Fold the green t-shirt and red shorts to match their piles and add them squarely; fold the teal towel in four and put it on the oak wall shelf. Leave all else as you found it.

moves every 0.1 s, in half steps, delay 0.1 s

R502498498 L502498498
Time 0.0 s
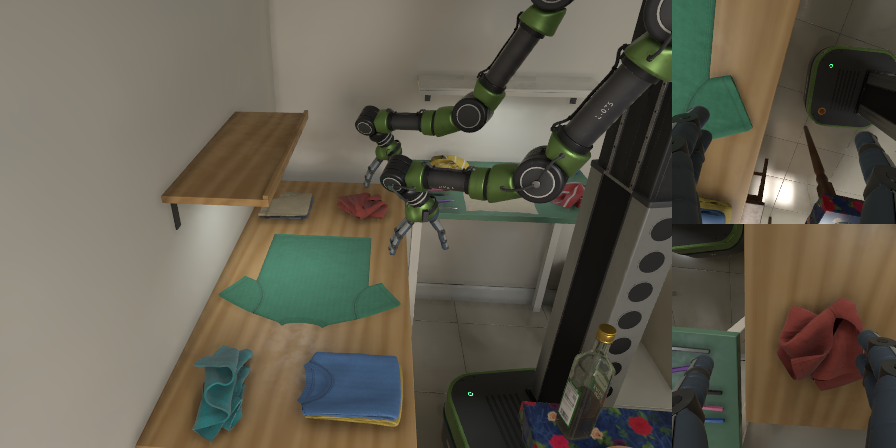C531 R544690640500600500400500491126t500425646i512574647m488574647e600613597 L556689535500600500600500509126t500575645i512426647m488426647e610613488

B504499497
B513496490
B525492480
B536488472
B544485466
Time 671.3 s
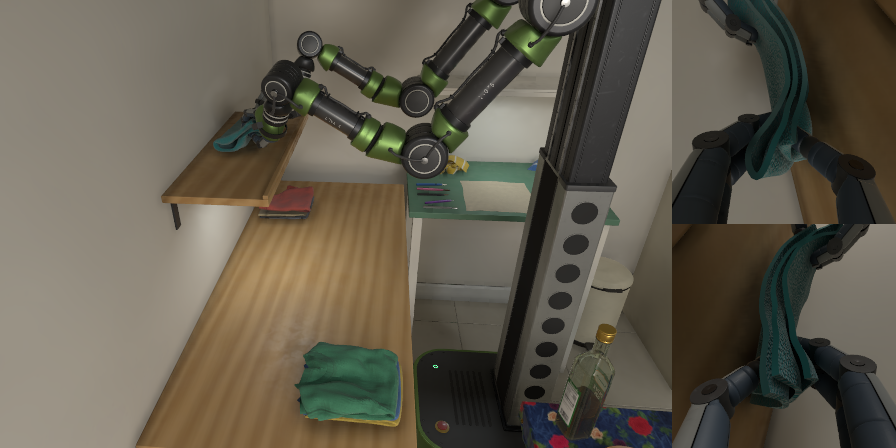C531 R450612588434545440466411469005t500490645i512512647m488512647e560606610 L447612552447545572527589464005t500509646i512488648m488488647e550606505

L512514499487500491500
L508506499
R504500500502500498500
R504498500
hold
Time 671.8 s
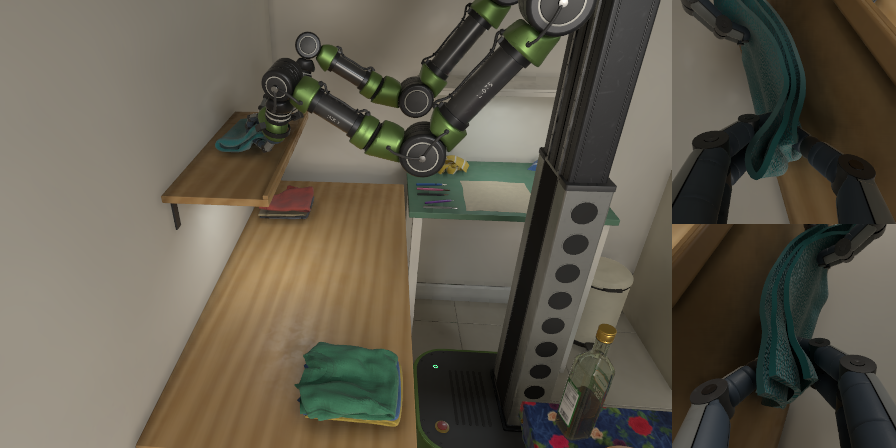C531 R451614588436551442462414465005t500489645i512512647m488511647e559606610 L448614552449551569530586459005t500509646i512488648m488488647e549605506

hold
hold
hold
R506498500 L504498498
L506498498
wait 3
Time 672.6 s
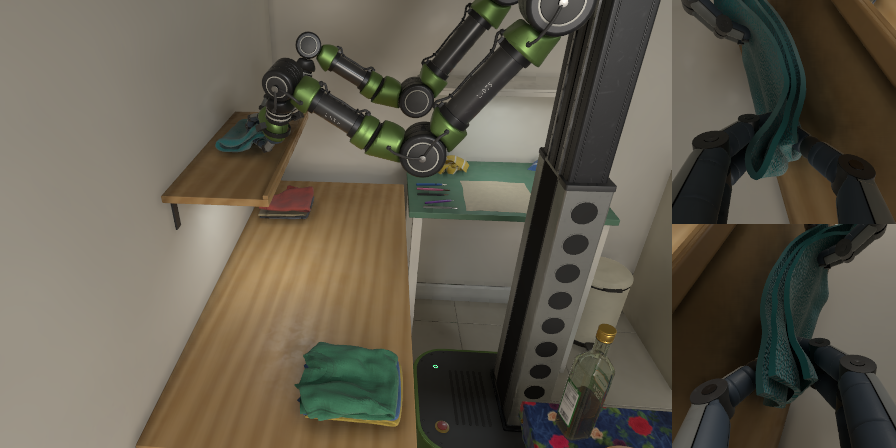C531 R452614588436551442462414465005t500489645i512512647m488511647e559606610 L448614552449551569530586459005t500509646i512488648m488488647e549605506

R502498500
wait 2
R506498498m500479490 L506498498m500521490
R510498499500500498500t500517491i500486493m500486493 L508498499498502498500t500483490i500516492m500514493
R512498497t500501497i500499497m500499497 L512498499t500499497i500502497m500501497
R512498499502500496500t500490500i500508499m500508499 L512498499t500511500i500492499m500492499
R510498499t500488501i500509500m500509500 L510498499498500498500t500513500i500491499m500491499
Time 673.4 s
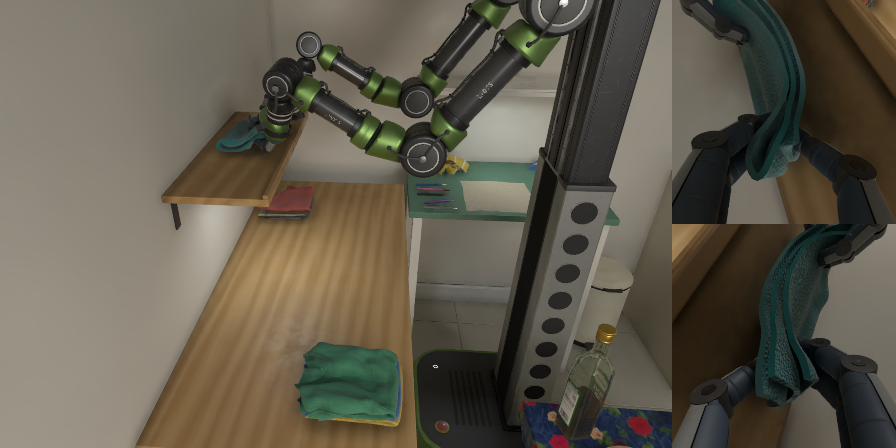C531 R453614588437552442461415465008t500488645i512514646m488513647e560606609 L449614552450552569531585458008t500511645i512487647m488487646e550606506

Rt500489501i500509501m500509500 Lt500512501i500491500m500491501
Ri500504500m500505500 Li500495500m500496500
Rt500499500i500501500m500501500 Lt500501500i500499500
Lm500501500
Rt500502500 L502498498t500498500
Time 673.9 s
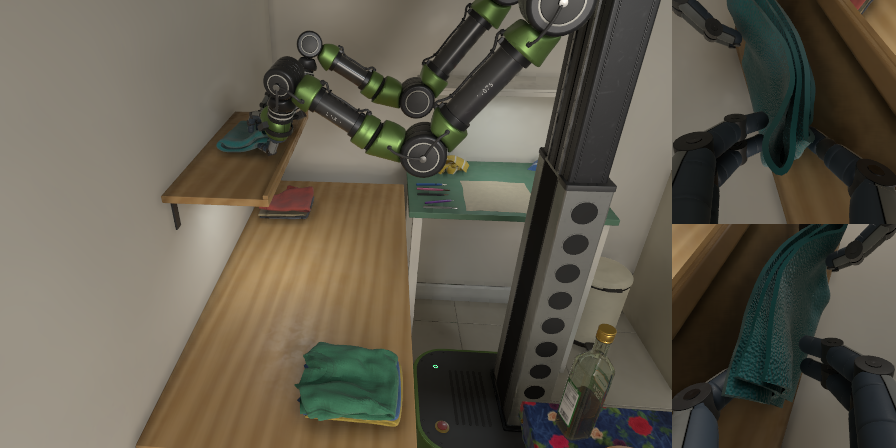C531 R453614588437553443460415464028t500476646i512522646m488522646e560606609 L450614551450553569531585457029t500524646i512478646m488478646e550606506

R503498510 L501498490
R505498520 L501498480
R508498535 L500498468
R509498541 L501498460
R509498545 L501498456
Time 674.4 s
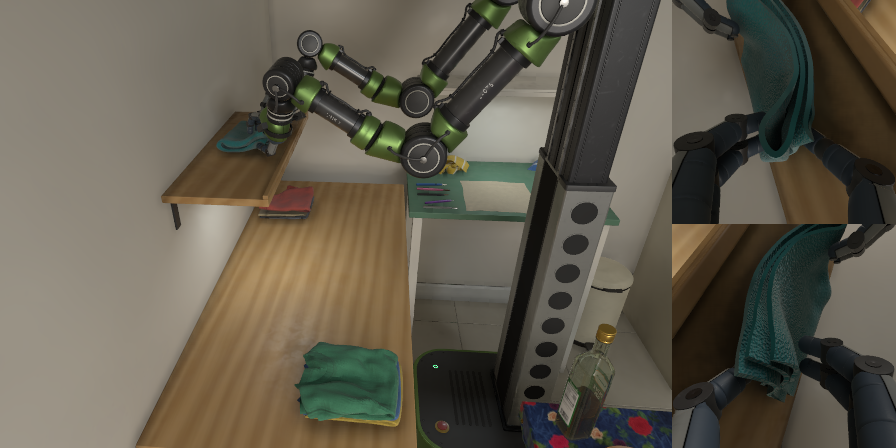C531 R454614591437553443461415464026t500478646i512521646m488521647e560606611 L449614548450553569531585457027t500522646i512478646m488479646e549606505

R509498545 L503500456
R511498541 L503500460
R511500537 L505500464
R512500531 L504498468
R510498527 L506498472
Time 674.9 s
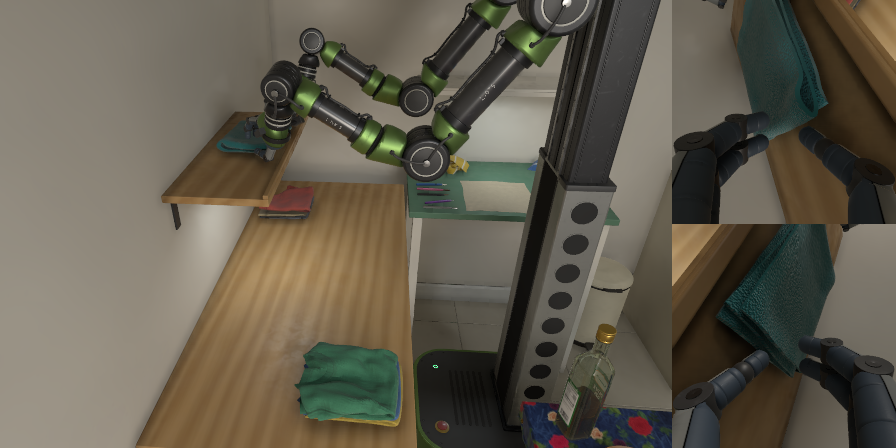C531 R456614600438553443461415464026t500478646i512521646m488521647e561607614 L449614540450553569531585457027t500522646i512478646m488479646e550606501

R511496521498502504500 L508496476502500502500
R513492517496502506500 L509492481506498504500
R515486515493502508500 L511484483508498507500
R517478513493502508500 L513476485508496507500
R519470511493502508500 L515470487510498507500
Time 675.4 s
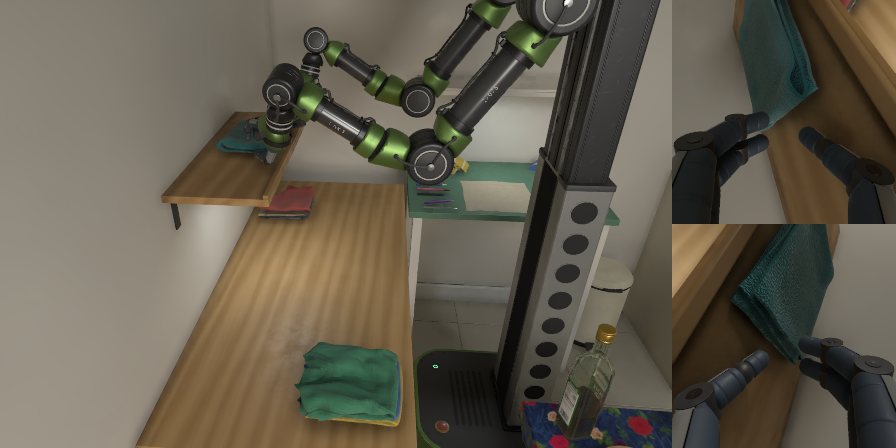C531 R458612604435549442463413467026t500478646i512521646m488521647e564608616 L451612535448549570530587460027t500522646i512478646m488479646e552608499

R519462509493504510500 L517464487510498507500
R520456507491504509500 L519458487510498507500
R522454504491504509500 L521454489510498507500
R520460501 L519458493508498507500
R516468499496500506500 L516468497506498504500
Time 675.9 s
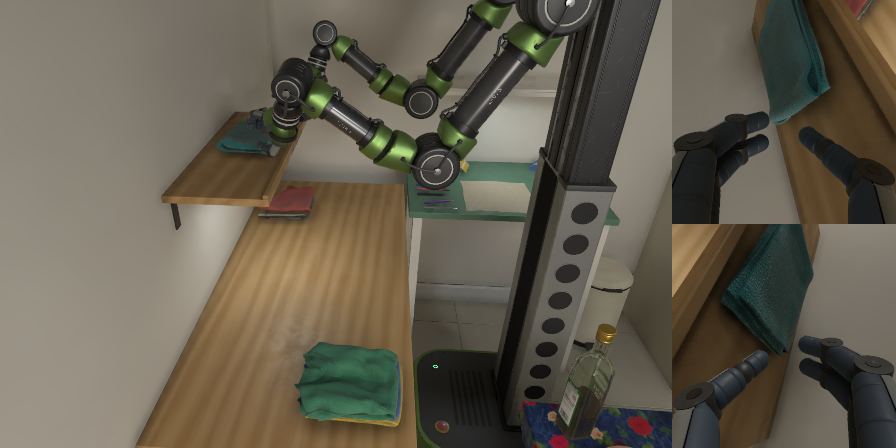C531 R461605606431543442467410473026t500478646i512521646m488521647e566610617 L454605533445543572526590466027t500522646i512478646m488479646e554609497

R510480501 L510480499
R506488500498500502500
hold
R502498500
hold
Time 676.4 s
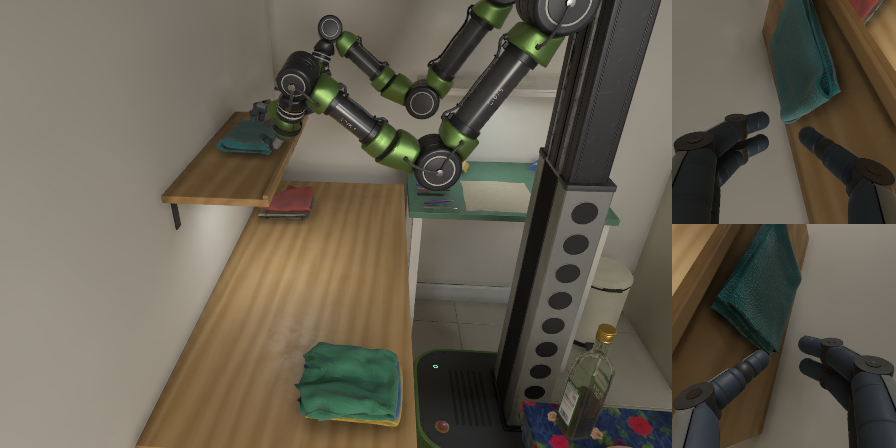C531 R462602606430541441469409474026t500478646i512521646m488521647e567610618 L455602533444541572526591468027t500522646i512478646m488479646e554609497

hold
R522492502500504502500t500492500i500508500m500508500 L523492492502496502500t500508500i500492500m500491500
R544488505498506504500t500483500i500517500m500517500 L543488481504494504500t500517500i500484500m500483500
R572484509495510508500 L568484471506488506500
R591484511493512510500 L587482464507486509500
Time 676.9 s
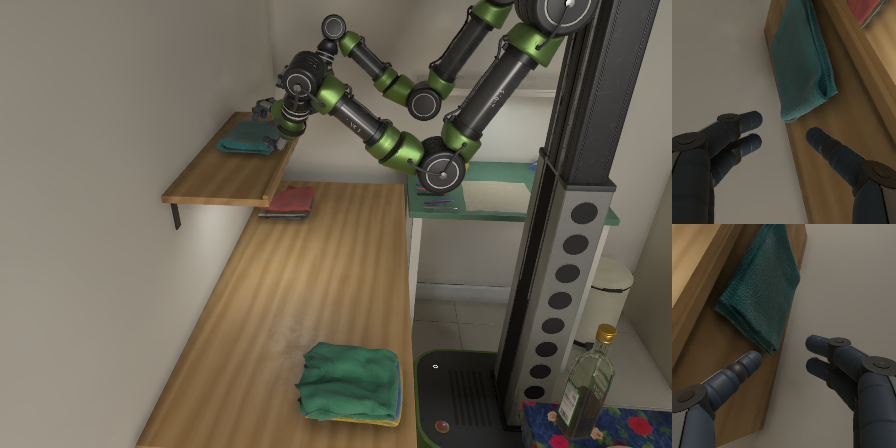C531 R469600607427538443470408476055t500463646i512536646m488535647e571612617 L461600530440538571525592471055t500537646i512465647m488465647e559612496

R602486509493514510500i500504500 L595486463509484509500
R602490509493516510500 L599490463509484509500i500498500
R600496509493516508500 L595496465507484509500
R596502509495516508500 L595502467506484506500
R596510507498518506500 L592510469504482504500
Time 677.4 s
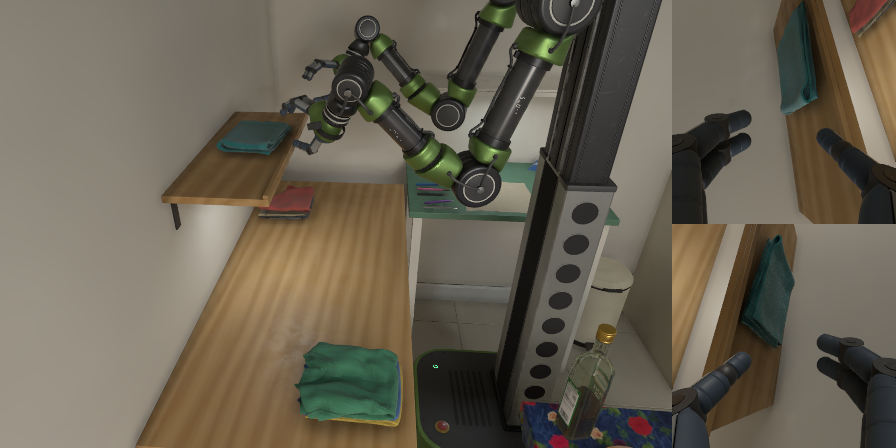C531 R489599609419531451474405484060t500461646i512538646m488538647e590620614 L481599522430531565522595479060t500539646i512463646m488462646e579620495

R596518507498518504500 L592518471504482504500
R598528505498520504500 L594528471502480504500
R598536505498520504500 L594538473502480504500
R596546503498520504500 L594546475502480502500
R592552503500518502500 L590552476502482502500
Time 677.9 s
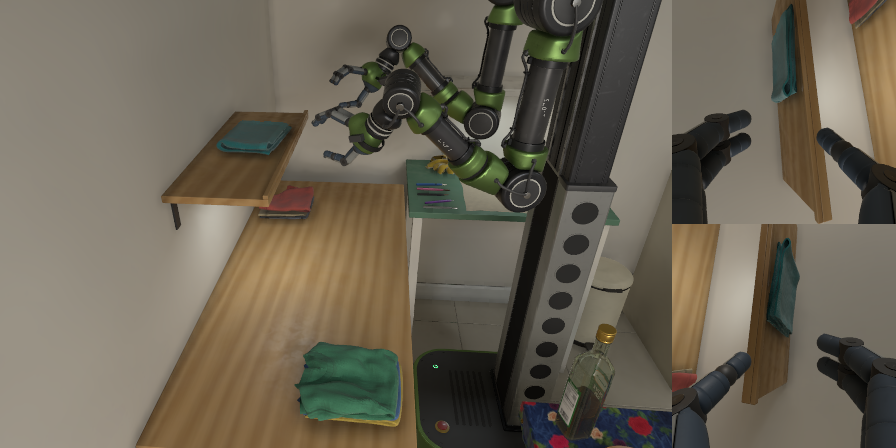C531 R507604610412529461474404488060t500461646i512538646m488538647e616623605 L497604516422528556523596483060t500539646i512462646m488462646e606623497

R578548502500516502500 L576548481502484502500
R558540502500512502500 L557540486502488502500
R534526500 L533524492
R516512501500504500500 L514514495500496500500
R504504500
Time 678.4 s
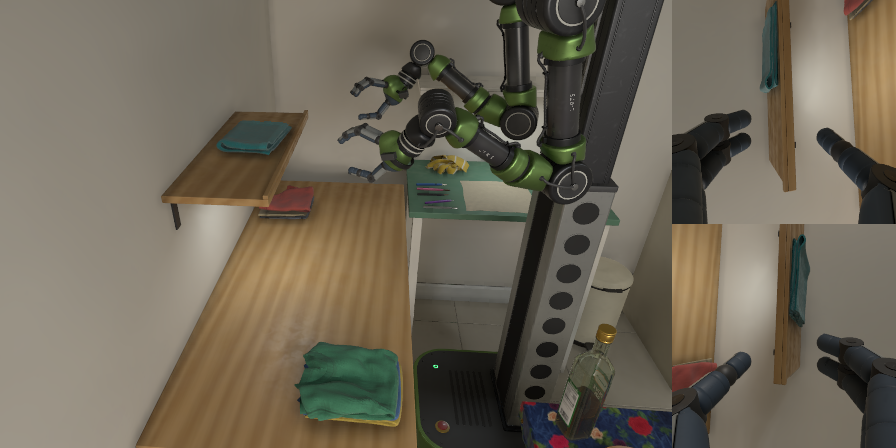C531 R518612611409527468474404490060t500461646i512538646m488538647e635620598 L508612513417527549523596486060t500539646i512462646m488462646e626620500

hold
hold
L502498500
hold
hold
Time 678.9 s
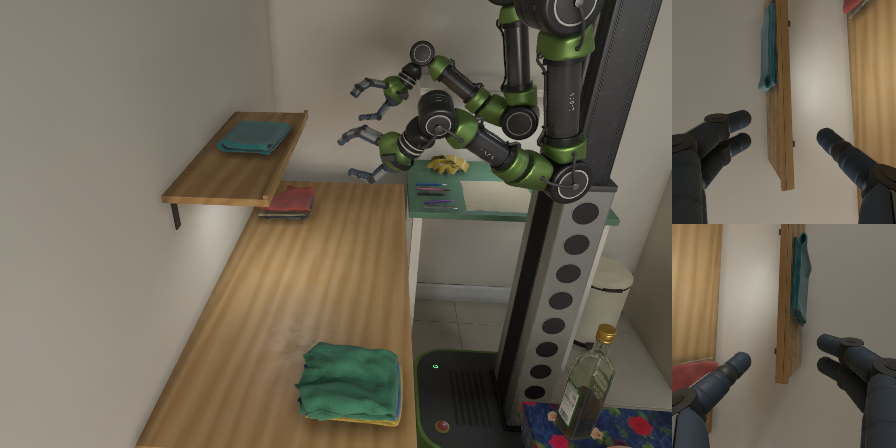C531 R518612611409528469474404490060t500461646i512538646m488538647e635620598 L508612513417527549523596486060t500539646i512462646m488462646e626620500

hold
hold
hold
hold
hold
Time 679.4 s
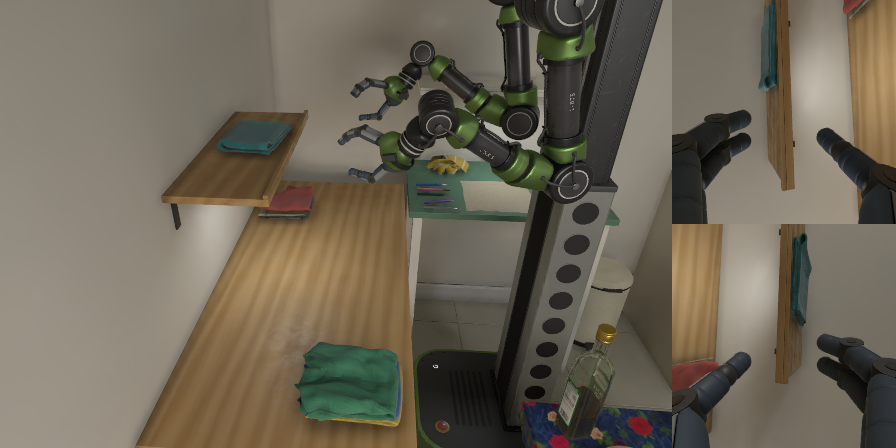C531 R518612611409528469474404490060t500461646i512538646m488538647e635620598 L508612513417527549523596486060t500539646i512462646m488462646e626620500

hold
hold
hold
hold
hold
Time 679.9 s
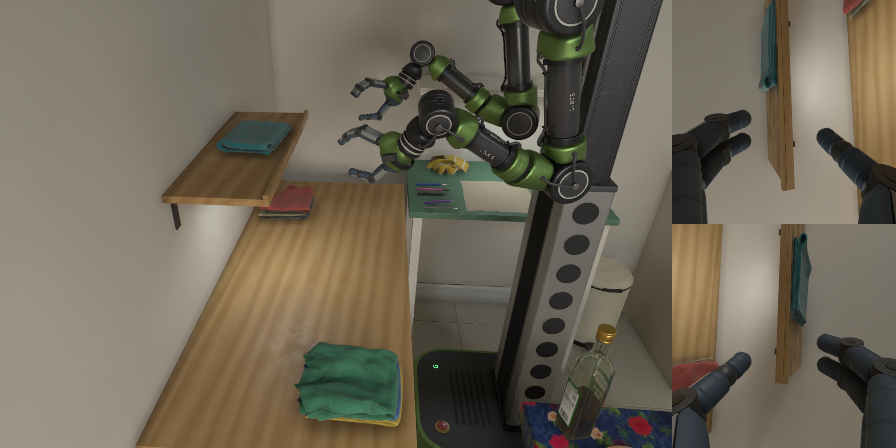C531 R518612611409528469474404490060t500461646i512538646m488538647e635620598 L508612513417527549523596486060t500539646i512462646m488462646e626620500

done
